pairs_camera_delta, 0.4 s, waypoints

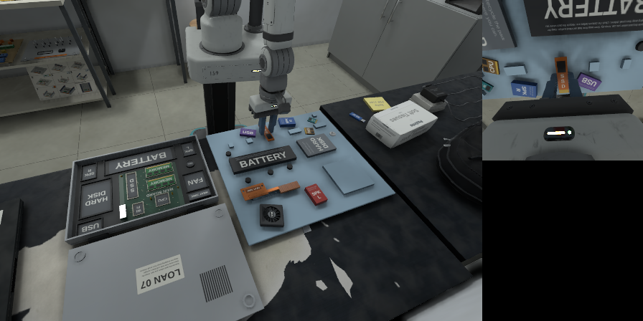R 79 -97 746, -3 65 76, -94 25 -25, 21. Base. Camera 536, 3 -65 -76

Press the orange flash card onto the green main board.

position x=-9 y=-9 z=-19 rotation rx=-0.2 ry=-0.3 rz=+0.2 grip=-5 | base forward=+0 left=+0 turn_left=-0.1
